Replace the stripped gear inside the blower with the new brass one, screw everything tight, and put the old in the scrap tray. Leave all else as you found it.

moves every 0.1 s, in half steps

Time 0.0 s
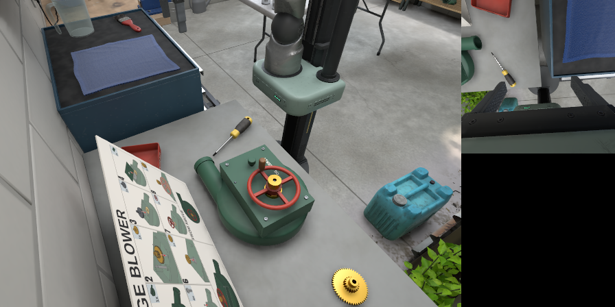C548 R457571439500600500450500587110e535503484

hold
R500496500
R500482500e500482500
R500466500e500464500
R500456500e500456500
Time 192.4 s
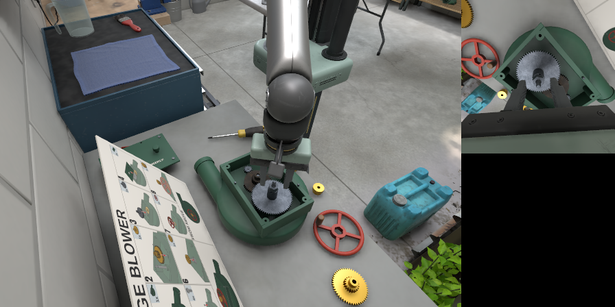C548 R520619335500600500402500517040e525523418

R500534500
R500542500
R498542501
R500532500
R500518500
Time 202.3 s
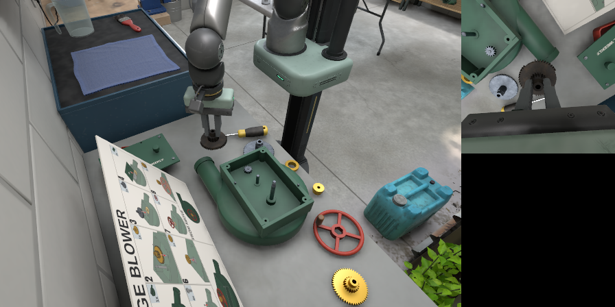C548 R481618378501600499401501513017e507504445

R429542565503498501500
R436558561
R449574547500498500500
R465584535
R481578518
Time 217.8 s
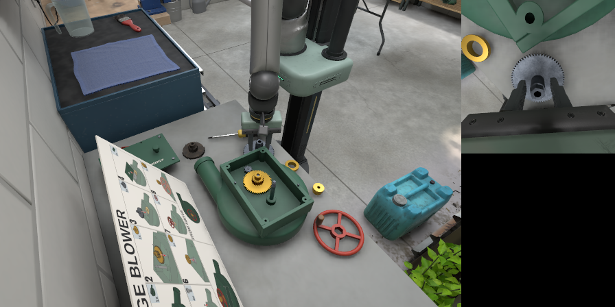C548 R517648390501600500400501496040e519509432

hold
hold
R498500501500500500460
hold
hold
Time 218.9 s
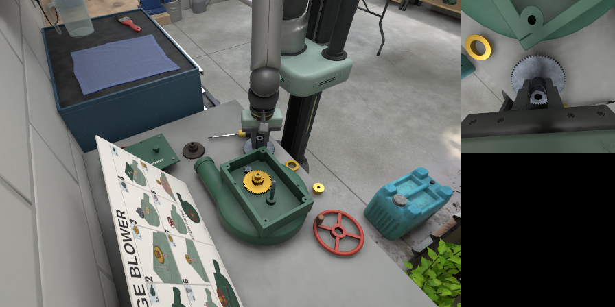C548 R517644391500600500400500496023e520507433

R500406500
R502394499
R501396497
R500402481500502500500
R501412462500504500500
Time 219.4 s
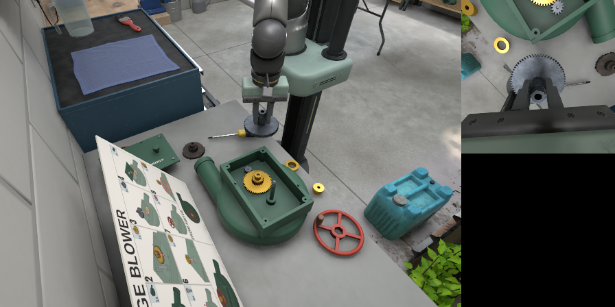C548 R517617388500600500400500497023e524494450

R502438433500508500500
R502462410500510500500
R503474400500510500500
R503474400498510501500
R503474400498510501500
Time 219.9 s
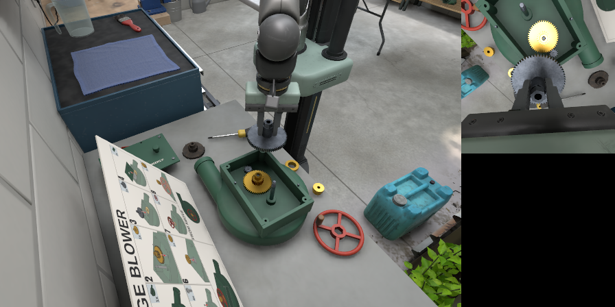C548 R518607363500600501400500507023e524500441

R503474400497512499500
R504474402497512499500
R502478406498510501500
R503498419500508500500
R501518439500506500500
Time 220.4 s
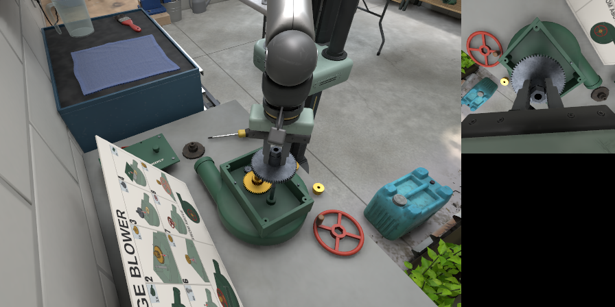C548 R519605338501600501401500516023e525514424

R501524467498504501500
R503520489
R503514501
R501510502
R500504500
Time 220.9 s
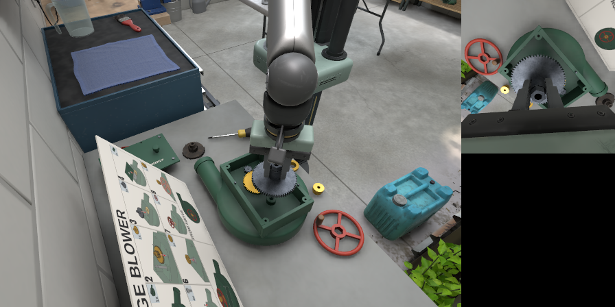C548 R519610335500600500402500518023e525520420

R500498500
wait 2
R503498501
hold
R503500501500498500500
R501504502
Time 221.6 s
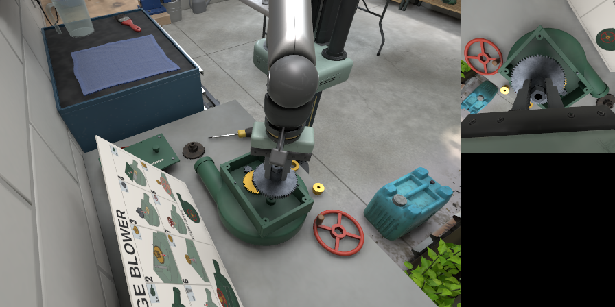C548 R519611335500600500401500517023e525520420

R501506502
R500506500
R500506500
R500506500
R501504502
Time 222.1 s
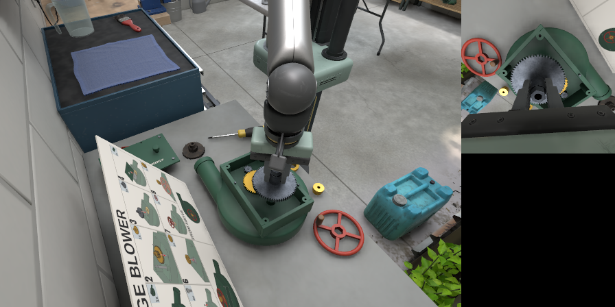C548 R519614335500600500401500517023e525521419

R501504502
R500506500
R500506500
R500506500
R500506500
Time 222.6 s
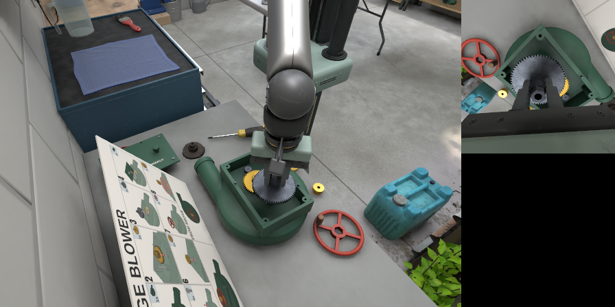C548 R520617335500600500401500517023e525522418

R500506500
R500506500
R501506502
R501506502
R500506500
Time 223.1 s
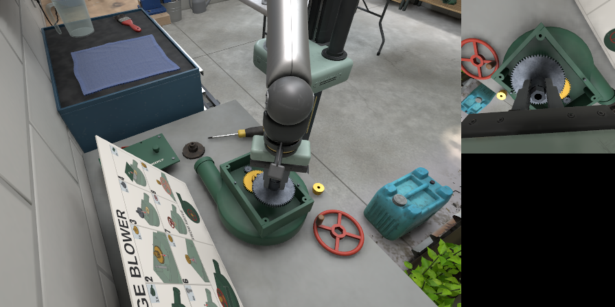C548 R520620335500600500401500517023e525523418

R500506500
R500506500
R501506502
R501506502
R500506500
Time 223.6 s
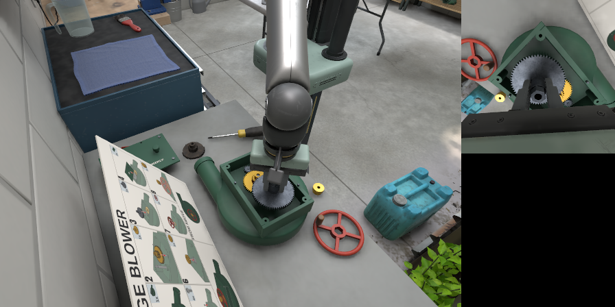C548 R520623335500600500401500517023e525525417

R500506500
R500506500
R501506502
R501506502
R500506500
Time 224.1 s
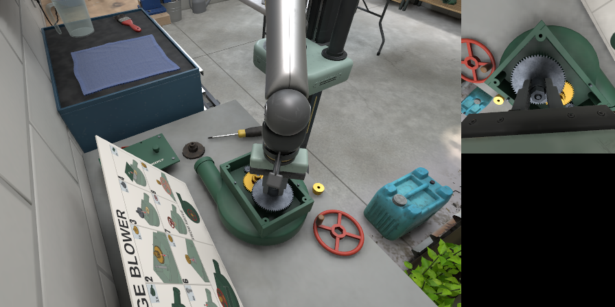C548 R520626335500600500401500517023e525526416

R500506500
R500506500
R500506500
R500506500
R500506500
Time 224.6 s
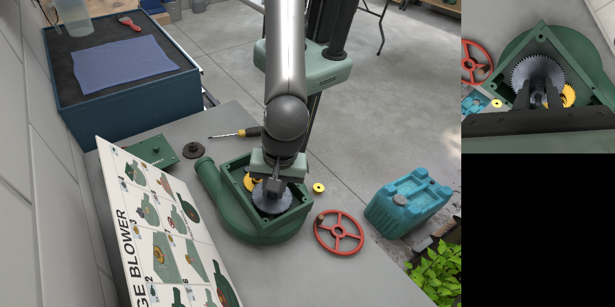C548 R519629335500600500401500517023e524528415

R501502502
hold
hold
R500502500499500498516
hold
hold
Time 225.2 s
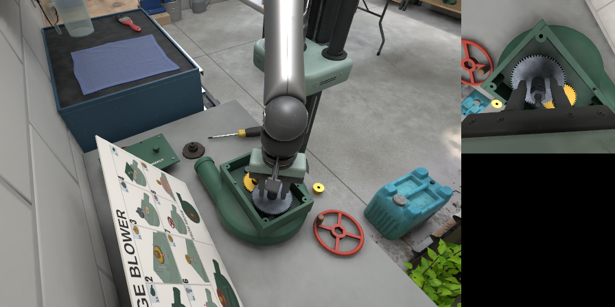C548 R520630335501600499401501517039e524528415

hold
hold
hold
R498482501
R498458501
R496428505500504500500
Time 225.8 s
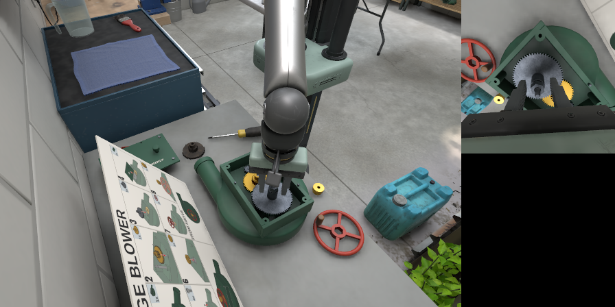C548 R519623336501600499401501517039e524526416

R486412508500512500504
R460434526500538500500
R430468546500562500508
R416496555499574498500
R413512557497578499503
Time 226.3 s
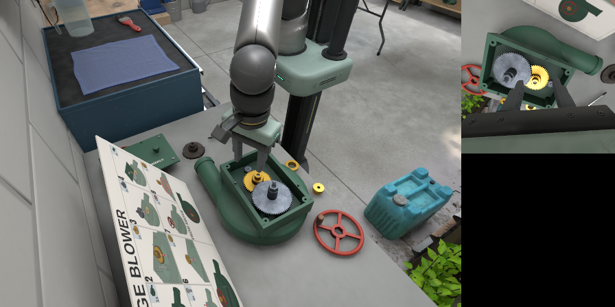C548 R503612346501600498422502563050e522514425

R411520558497578499500
R412518559497578499503
R412518559500578500500
R411518558500580500504
R411520558497578499500
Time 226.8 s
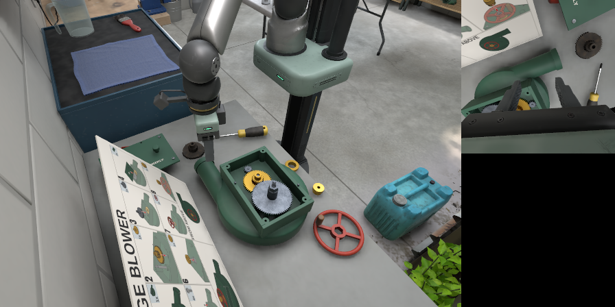C548 R478618362499600496488503599057e517511431

R412520559497578499503
R412518559498578501500
R411518558498578501504
R411520558497578499500
R414524558497576499500
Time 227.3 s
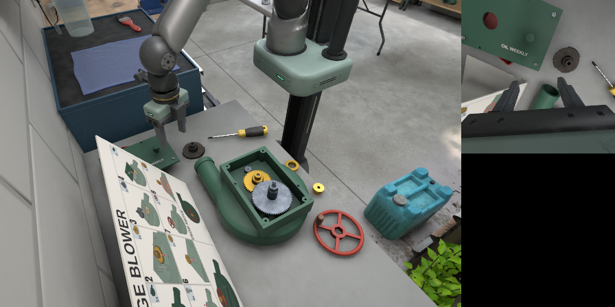C548 R453623379496600496560505580064e510512433

R423538551498568501500
R438554541500556500500
R462554525500534500500
R486544511498512501503
R497524502498502501500
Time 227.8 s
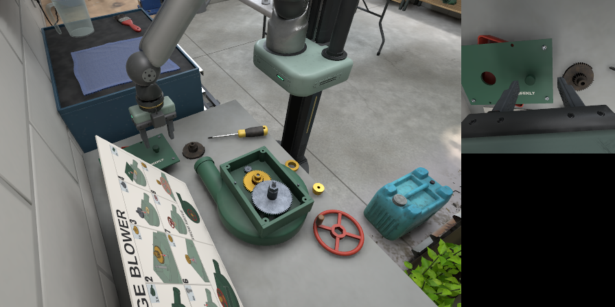C548 R442636387495600497584506554064e503521430

hold
R500500500500500500500
hold
hold
hold
hold
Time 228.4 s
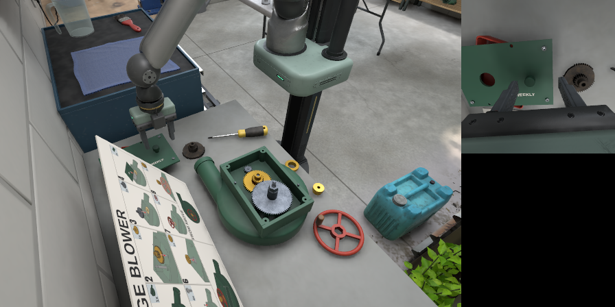C548 R442636387495600497584506554067e502521430

R500512500
R500526500
R499532498
R500530500
R500520500
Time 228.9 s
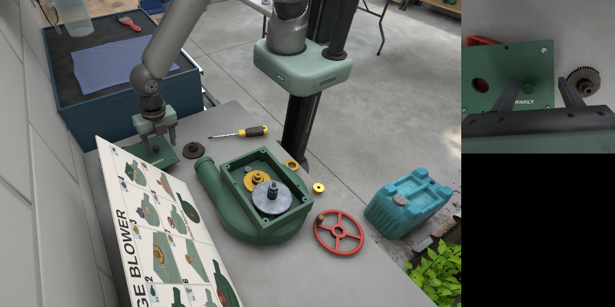C548 R442643387495600497584506554067e500525428

R500510500
R500504500
hold
R500500500500500500460
R502500499500500500460
R500500500500500500460
R500500500
hold
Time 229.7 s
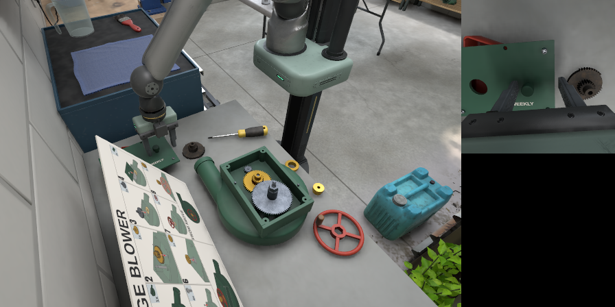C548 R442644387495600497584506554067e500525428

hold
R500500500500500500460
R500500500500500500490
R500502500501500502490
R500502500499500503490
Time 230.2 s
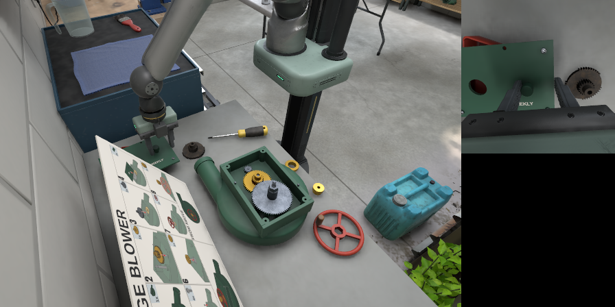C548 R442644387496600497584505553054e500526428

hold
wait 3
R500482500
R500458500
R496422498
R496392498
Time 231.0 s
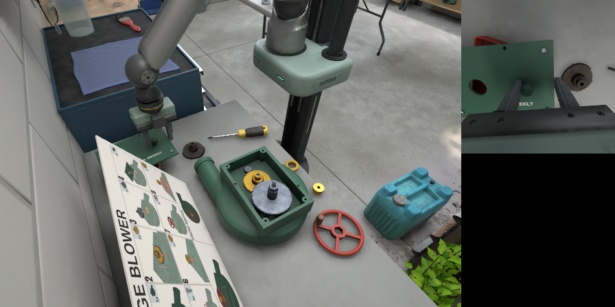C548 R442633387497600498584504554054e502521430

R496382498
R496382498
R499386498
R499386498498498504500
R497384499
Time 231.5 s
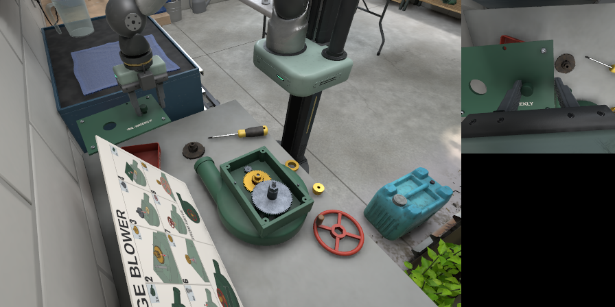C548 R442603387497600499584503554054e509508438

R496384500496498505500
R498386501496496505500
R499388503498494504500
R500394507498484504500
R508406509496472505500
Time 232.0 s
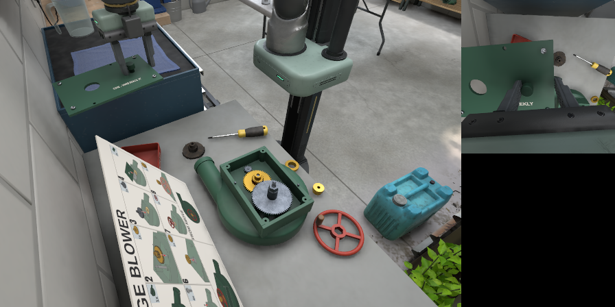C548 R442574389497600498578503563054e513501445

R543446493496454505500
R580490471498440504500
R601510454498436501500
R598506453497440502500
R594502455495444503500
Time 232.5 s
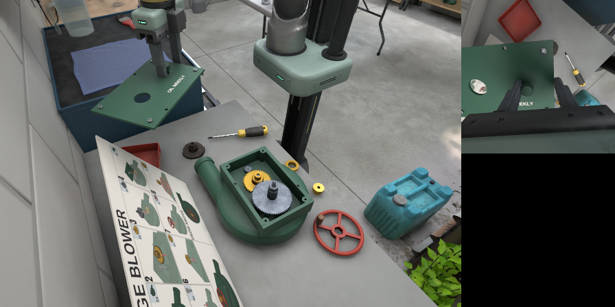C548 R465573380499600497532503595054e521495450

R596504454495446503500
R595510453496448500500
R593516454496448500500
R588530457496450500500
R583542460495454499500
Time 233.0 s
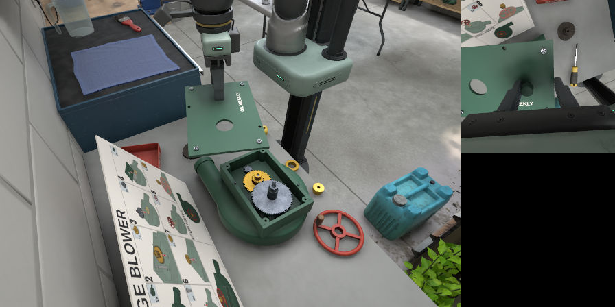C548 R491580367500600497481503598054e528494448

R574558463495460499500
R563570469495466499500
R547582477496474498500
R532588483496482498500
R520586490495490499500
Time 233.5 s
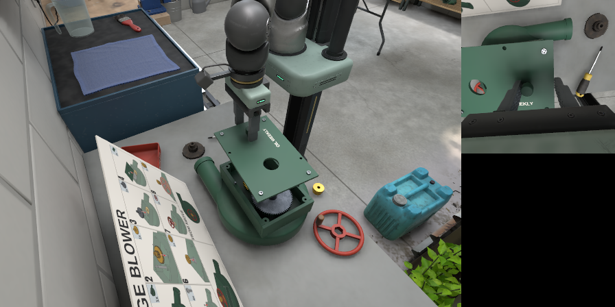C548 R505604360501600497455503589054e529500438

R513576495495494499500
R505552497
R502532499
R500516500
R500510500
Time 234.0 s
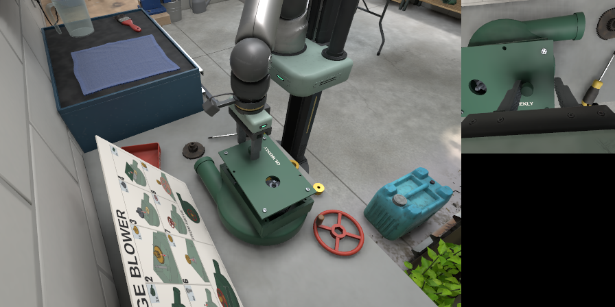C548 R506617360501600497454503589054e528505432

R500502500
R500496500495500496500
hold
R500494500493500497500
hold
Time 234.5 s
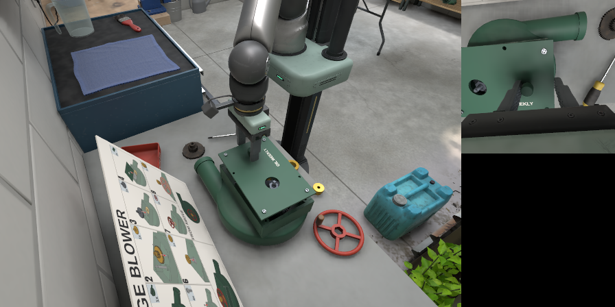C548 R506618360502600496454504589054e527506432

hold
hold
R502492499493500497500
R502498499
R499510498496498498500
R499516498496498498500
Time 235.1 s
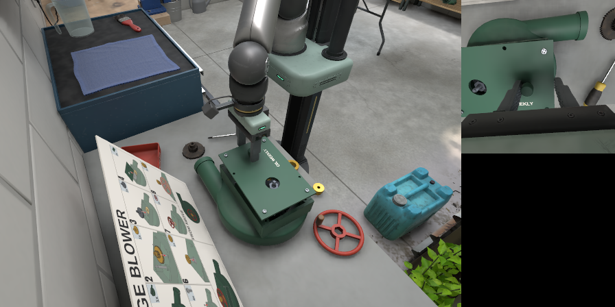C548 R506619360502600496453505588054e526506432

R501514497
R502508499
R502504499496498498500
R502500499
hold
